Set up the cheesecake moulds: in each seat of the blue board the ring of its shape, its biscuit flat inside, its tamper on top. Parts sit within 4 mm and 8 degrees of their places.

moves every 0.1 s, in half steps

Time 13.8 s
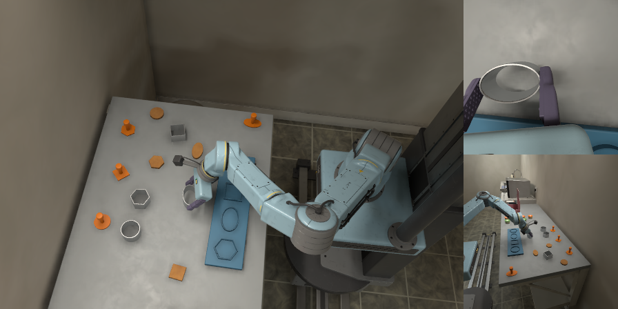C558 R490808413446584495491500600069e566744356

R582460460498516501500e590476445
R590470454500518500500e603486442
R593480451500518500500e609498442
R591490452500518500500e610504449
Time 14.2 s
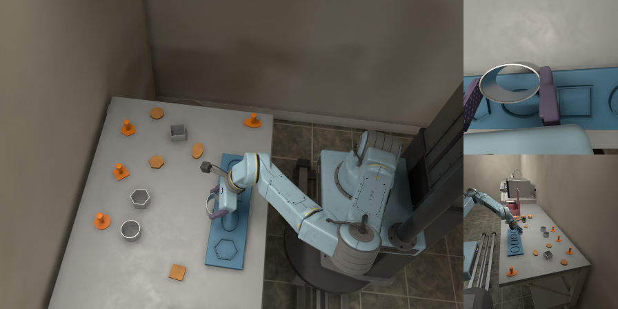C558 R509802403445584501504501600069e588740345

R578500461500516500500
R560508469500512500500
R535516483500508500500
R515520492
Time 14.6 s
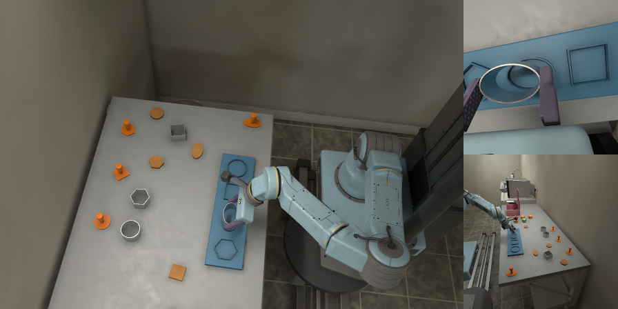C558 R520803397445583506511500599069e604743338

R503514497
hold
R500500500
hold
hold
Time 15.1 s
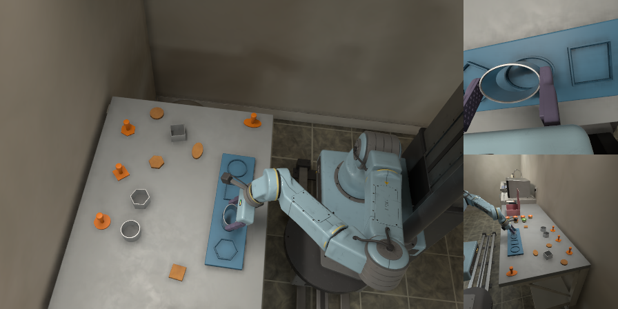C558 R521805397445584506512500599069e604745337

R501504502
R501506504
R500508506
R500508506
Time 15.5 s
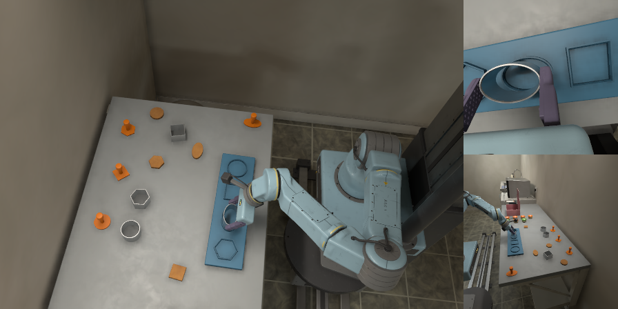C558 R521806398445584506512501599069e603746337

R502508506
R502510506
R501510507
R500508506
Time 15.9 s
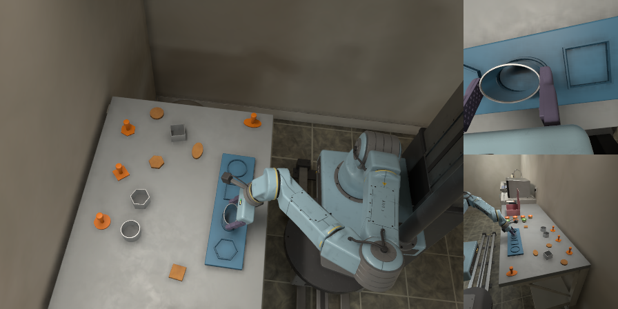C558 R521809399445584506512501599069e602747337

R503508503
R501508502
R500508500
R499508498
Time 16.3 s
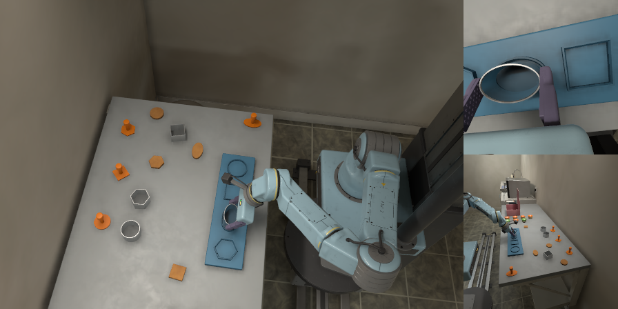C558 R521810400445584506512501599069e601748337

R500508500
R500506500
R500504500
hold
hold
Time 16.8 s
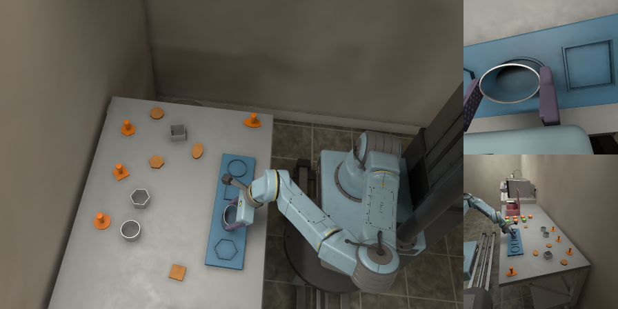C558 R521811400445584506512501599069e601750337

R500502500502500499510
hold
hold
hold
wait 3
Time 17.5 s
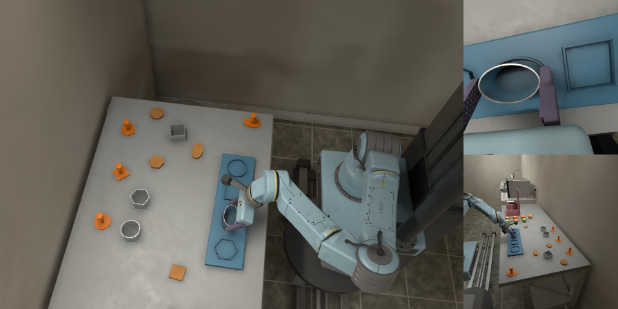C558 R521812400446584506512500599072e601750337

R500482500
R497464505
R485454529498496501500
R468454555500492500500
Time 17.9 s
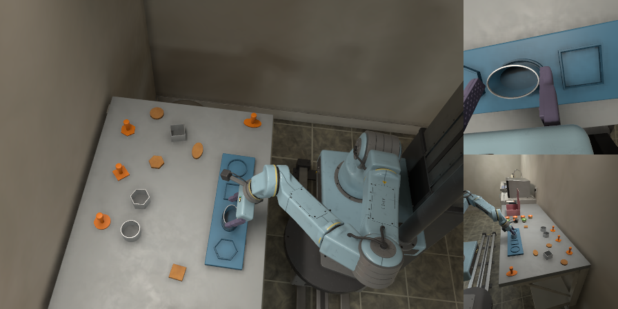C558 R521807401446584506511500599072e599743339

R454466578500490500500e410452555
R449478587500488500500e395464565
R446486593500488500500e394464577
R446488593500488500500e399466585
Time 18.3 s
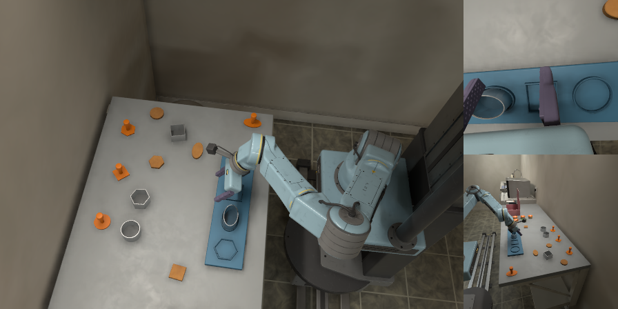C558 R509799420445583501502500600072e578733353

R447494591500486500500e406474590
R446496593500486500500e412482593
R447498594500488500500
R447500594500488500500
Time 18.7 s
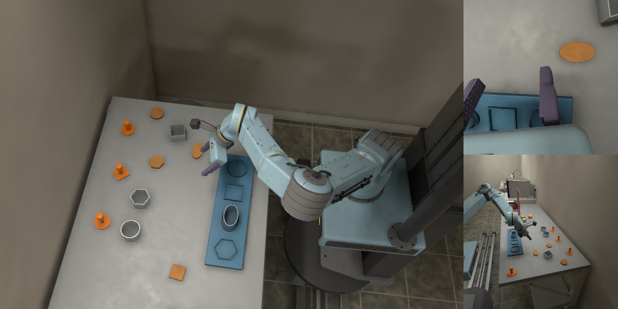C558 R496798441445583495492500600072e558729374

R446502590498486501500
R446504590498486501500
R447508591501488502500e441518597
R449512587501488502500e447526591
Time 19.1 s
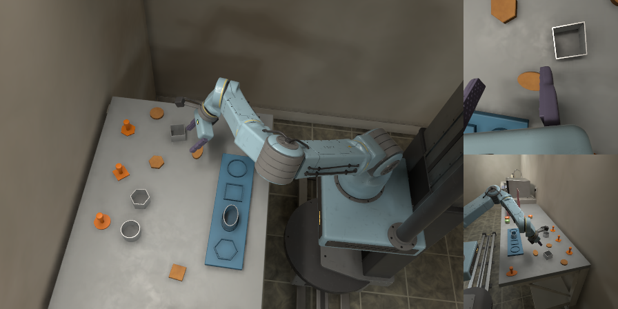C558 R484799461445583490482500598072e544730396

R457516572500488500500e458526582
R466518559500492500500
R478518538500496500500
R489518521498498501500
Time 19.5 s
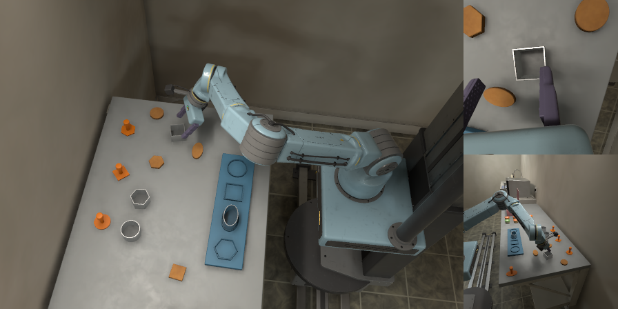C558 R476803474446583486475500597072e536735411

R495512507
hold
R500498500
hold
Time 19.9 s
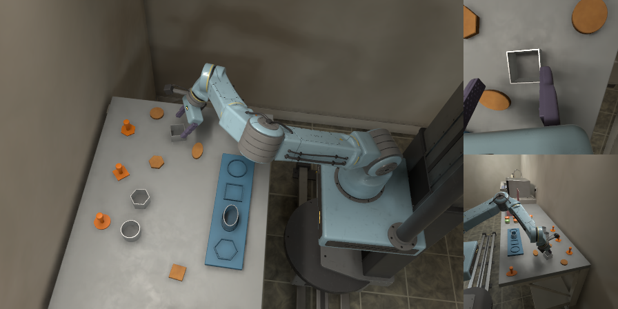C558 R476804475445583485475501597072e536736412

hold
hold
R497506500500502500486
R493512498500508500500
R490518495500512500500
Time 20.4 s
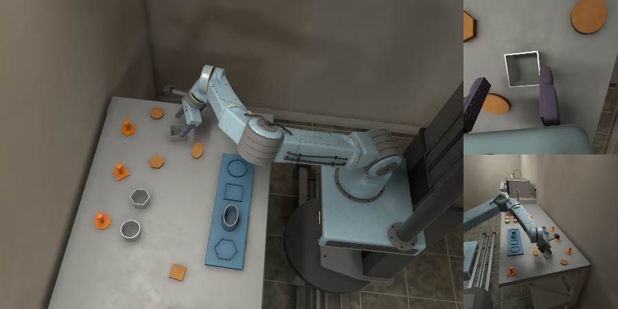C558 R475806474445583488479501598059e535737411

R490522495501514502500
R492528497501512502500
R495532497500506500500
R497530497
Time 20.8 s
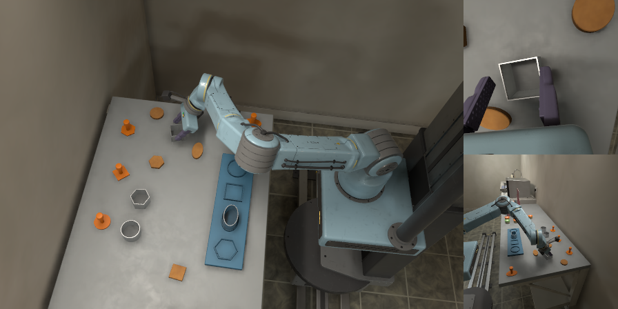C558 R473812474444582492485500599058e534743408

R500524497e495522494
R502516499
R500510500
hold
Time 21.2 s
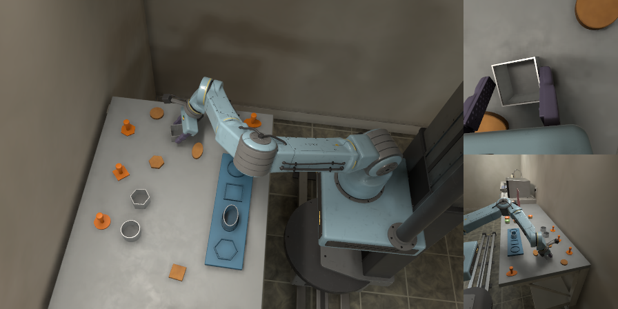C558 R473815473444582492485500599058e533746408

hold
hold
R500500500500502500483
hold
hold
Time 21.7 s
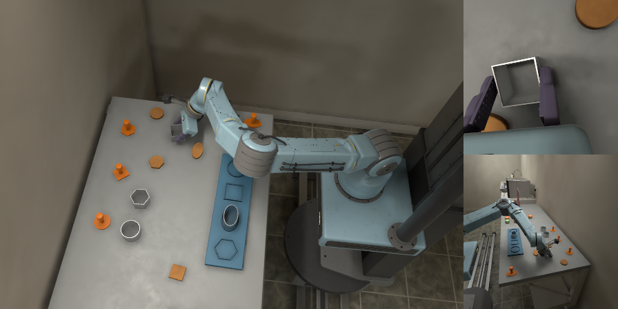C558 R473815473444582492486500599048e533746407

hold
hold
hold
R503494497
R506480495500500500490
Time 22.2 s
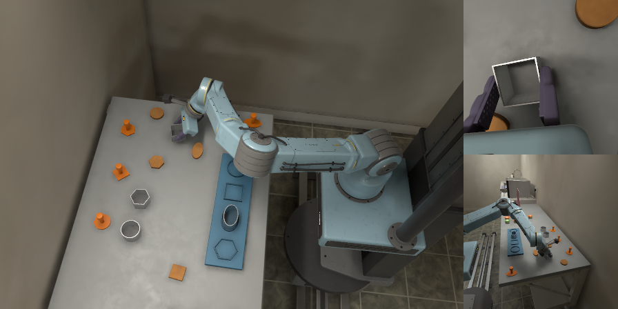C558 R474814473444582492486500599047e533746407

R517468480500502500500
R537466457500506500500
R555470436500508500500
R564474428500510500500e548466415
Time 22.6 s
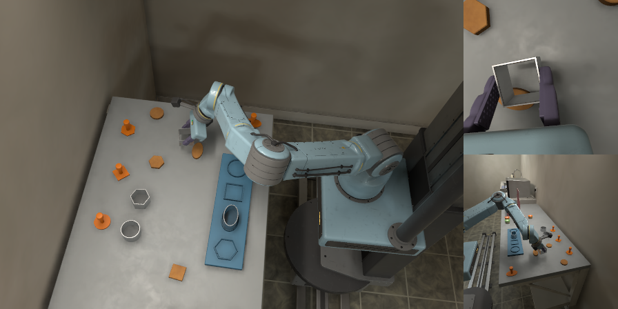C558 R483807463443582495491500600047e539738397

R569480427500510500500e553474411
R567486425502510499500
R567490425500512500500
R569492424499512498500
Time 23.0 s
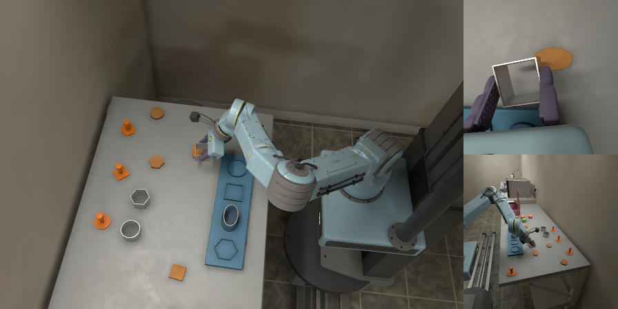C558 R498805447443582499499500600047e552733378

R570494422499510498500
R569496424500510500500e579500415
R567498425500510500500
R566500426500510500500
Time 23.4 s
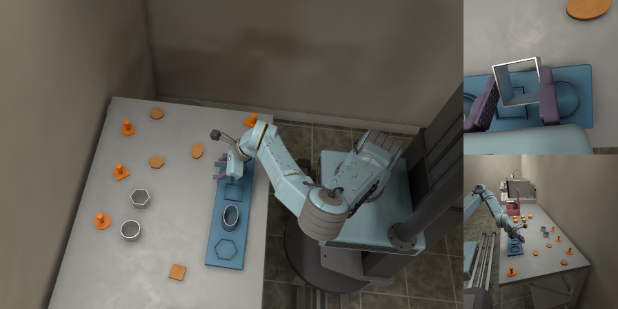C558 R514804430444583503506500600047e569732361

R558506436500510500500
R548510445500508500500
R532514464500506500500
R517516480
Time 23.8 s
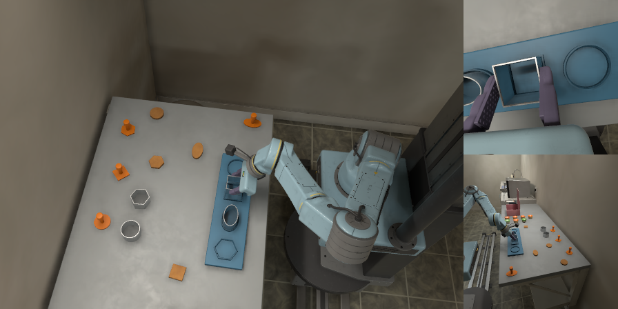C558 R523806420444583507512500599047e584735349

R505516493
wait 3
R500500500
hold
R500502500
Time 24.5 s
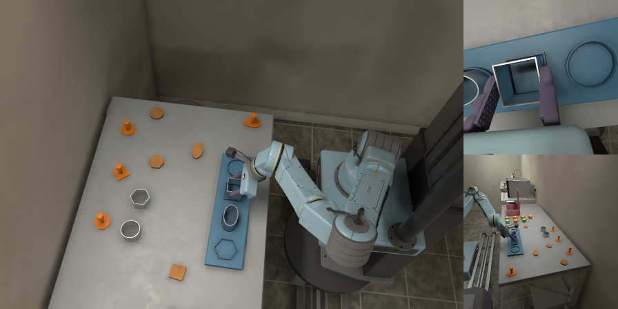C558 R523808420444583507512500599047e585737348

R500504500500502500500
R501506502
R500508500
R500508500
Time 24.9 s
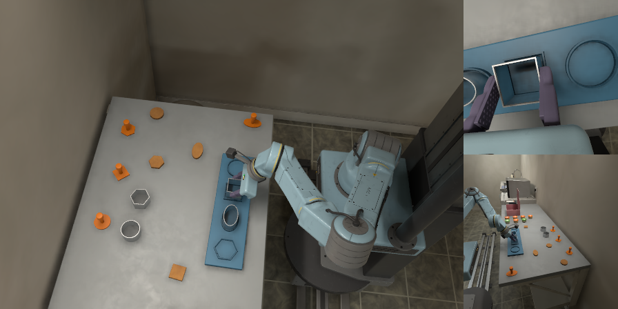C558 R523809420444583507513500599047e584738347

R500508500
R500508500
R500508500
hold
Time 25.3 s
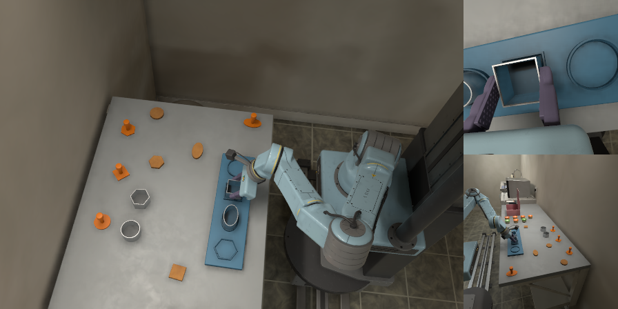C558 R523811420444583507513500599047e584740347

hold
hold
R500500500500500500510
R500500500500500500508
hold
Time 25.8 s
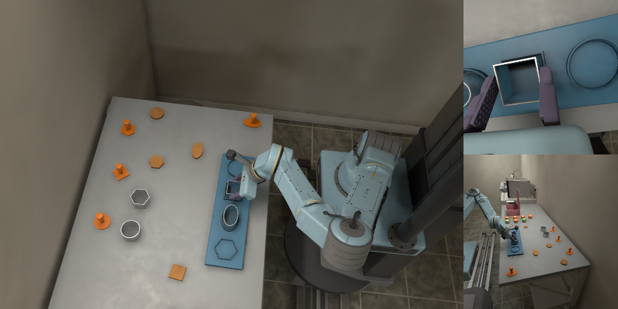C558 R523811420444583507513500599054e583740347

hold
hold
hold
R500486503500500500507
R495472504
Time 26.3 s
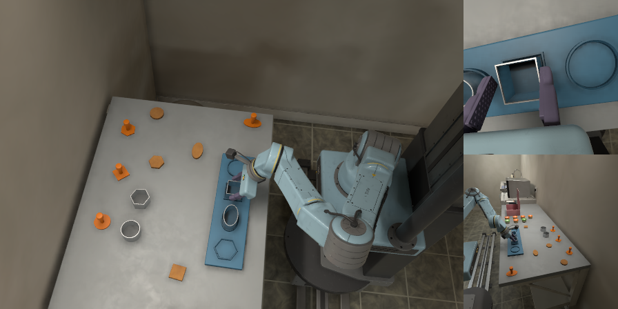C558 R523809420444583507513500599058e584739347

R472464501
R444464493e492486509
R420472490501500502500
R407484488501498502500
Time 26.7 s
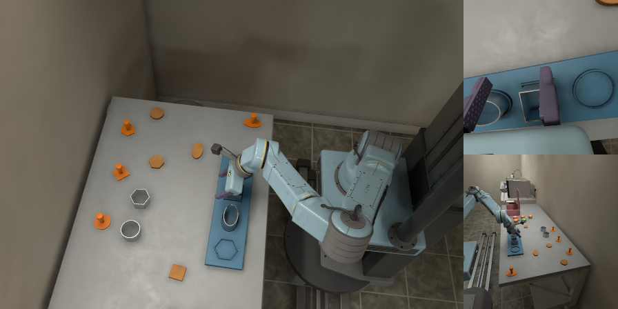C558 R512803419444582507513500599062e582736349

R399492488
R400494489
R402496488500498503500e453528520
R400498486e450532522
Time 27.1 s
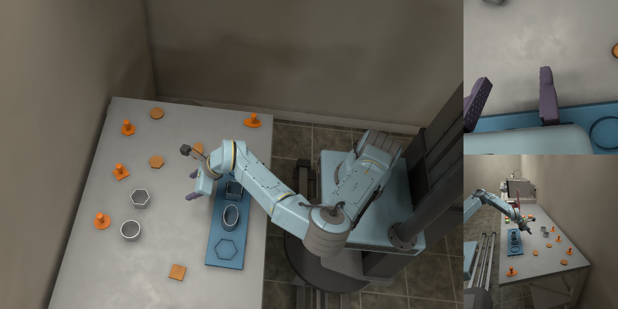C558 R488801416443582507512500599062e572740354

R399500485500498503500e449534524
R402502488e449536526
R404504488500498503500e450534531
R410508488500496503500e451536532
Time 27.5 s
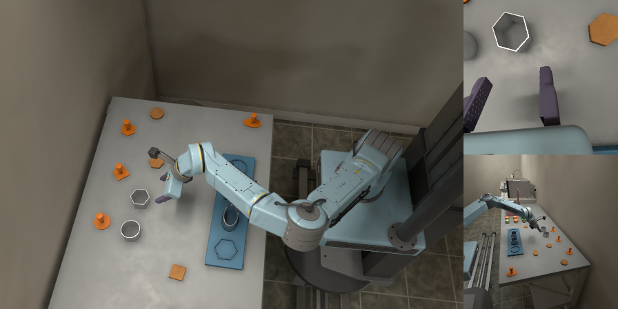C558 R466801413442581506511500599062e561747360

R424508489
R440512492
R461512495
R476512497
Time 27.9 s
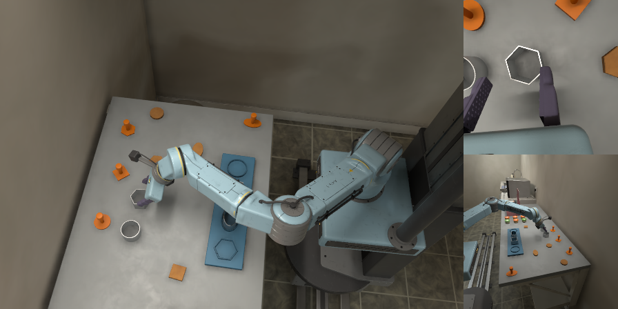C558 R455804411442581506510500600062e553753365

R490506498
hold
R500500500
hold
R498502501500498500500
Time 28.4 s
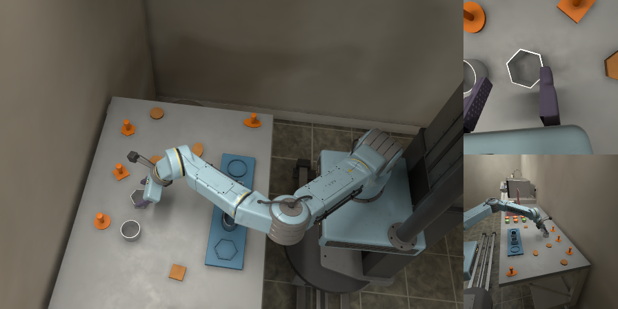C558 R454804411442581505509500600062e552754366

R491510502500494500500
R486520505500492500500
R486532505500492500500
R489538502500494500500
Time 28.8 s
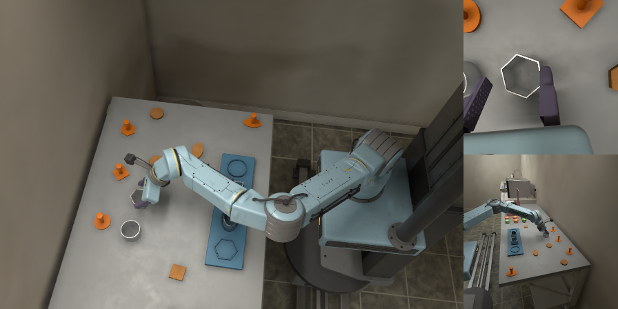C558 R451810412441581502504500600062e550756368

R494536500500496500500e491528502
R500530497
R500520497
R499512498
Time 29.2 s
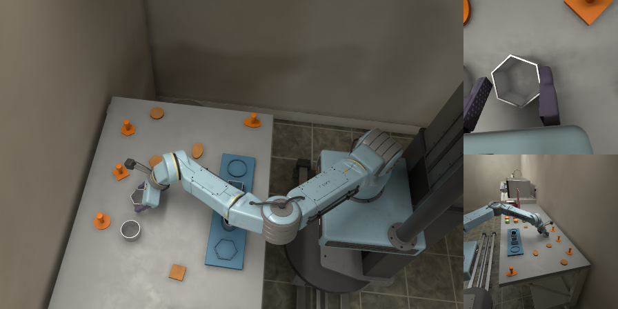C558 R451815412441581502503500600062e549761368

hold
hold
hold
R500500500500500500483
hold
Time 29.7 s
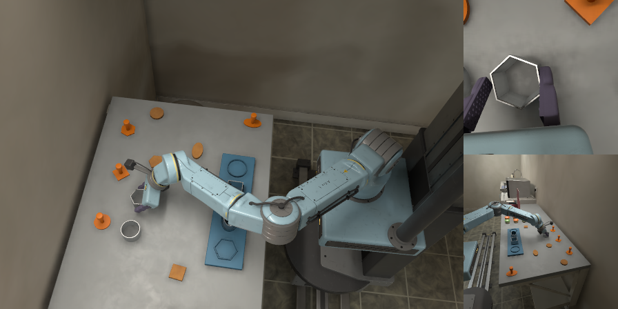C558 R451816412441581502503500600061e549761368

hold
hold
hold
hold
R504492499500500500490
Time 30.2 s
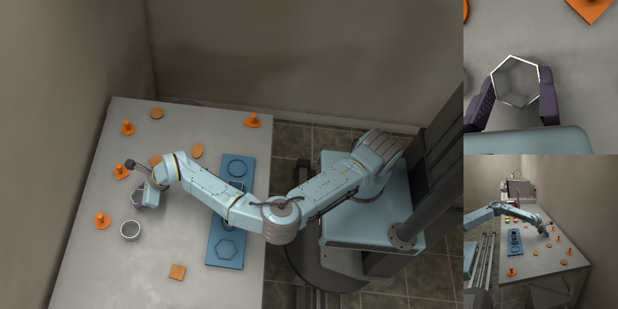C558 R451815412441581502503500600051e549761368

R507478496
R525468483
R552466468500502500500
R575468455500504500500e566468439
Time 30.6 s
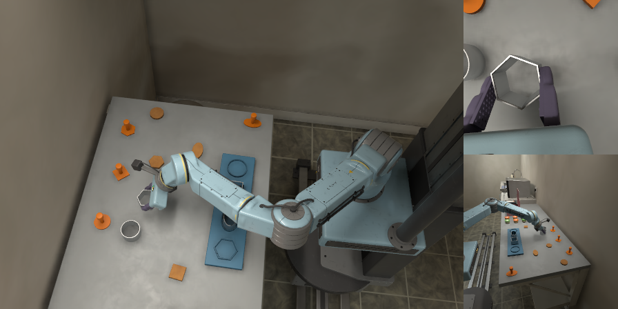C558 R459809407441581502504500600051e554755363

R587474451500504500500e578472434
R591482449500504500500e587474435
R590486448500504500500e586480441
R591490447502504499500e592484444
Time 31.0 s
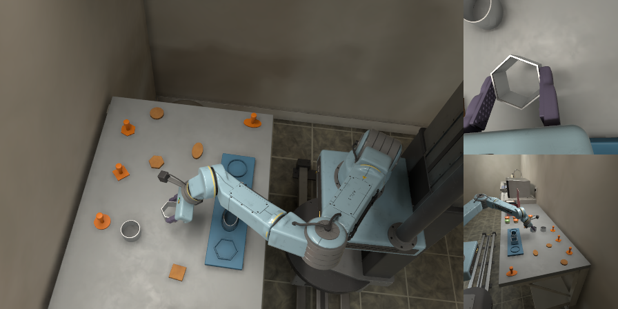C558 R479805396441581503506500600051e572750350

R591490447502506499500e596488448
R591492447e600490453
R593496445500504500500e603494457
R594500447500504500500e605502462
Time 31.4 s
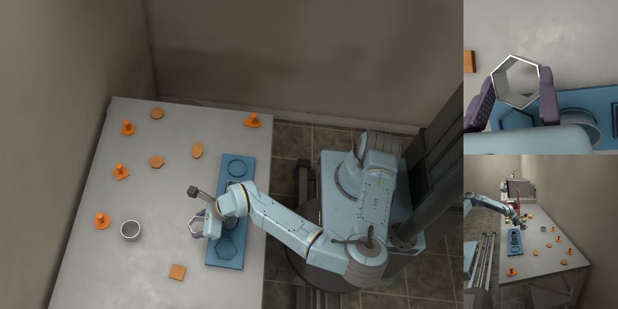C558 R497804385441581505509500600051e594747339

R588500449500504500500
R580504454500504500500
R566508460
R544514472500502500500
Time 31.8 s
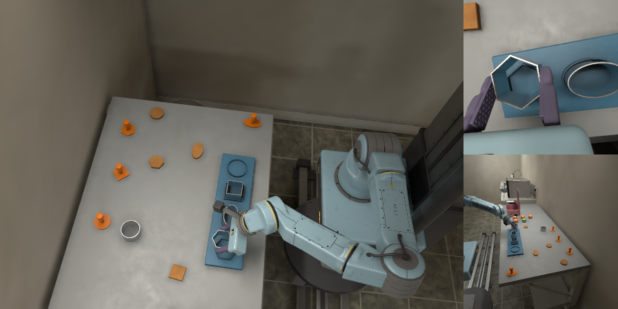C558 R516805375441581507511500599051e615749334

R522518486
R507516496
R503508500
hold
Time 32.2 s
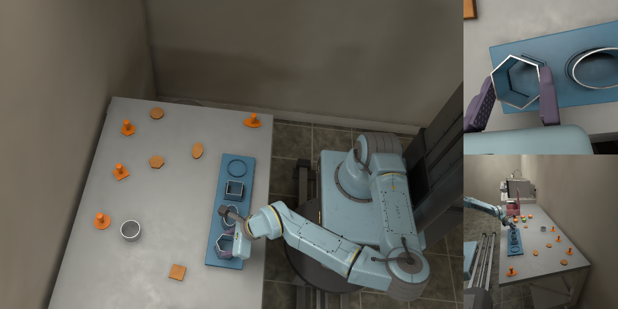C558 R518808374442581507512500599051e618751333

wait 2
R500502500
R502506499
R503510500
R503510500
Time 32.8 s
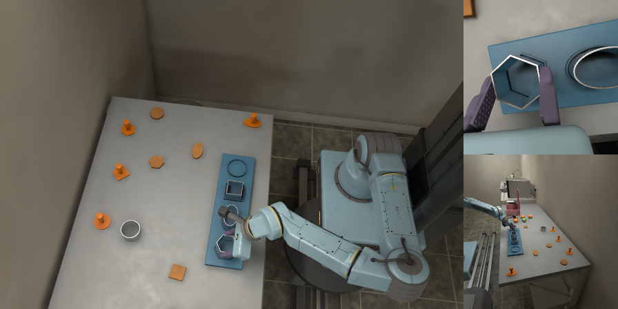C558 R518809374442581507512500599051e618752333

R501508502
R500506500
R500508500
R500508500
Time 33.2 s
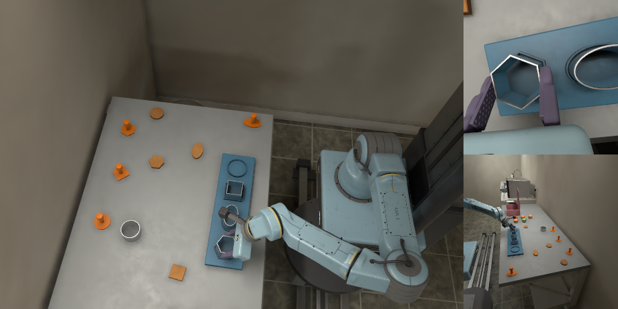C558 R518811374442581507512500599051e618754332

R500508500
R500508500
hold
hold
R500500500
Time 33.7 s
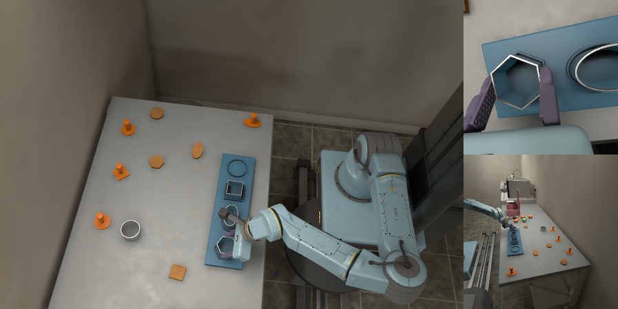C558 R518812374442581507512500599051e618755332

hold
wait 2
R500500500500500500510
R500500500500500500508
hold
